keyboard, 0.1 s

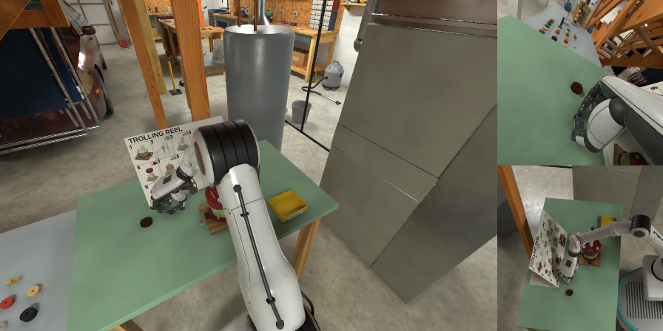R -323 715 568, -4 100 -1, -99 -4 -16, 0, tips 24 50 155, 26 80 157, 9 61 97, -14 57 87, -30 57 78. Base. Camera 722, 0 63 77, 100 0 0

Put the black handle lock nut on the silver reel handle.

> r1 index 0 1 1 middle 0 0 -2 ring 0 0 -1 little 0 0 -1
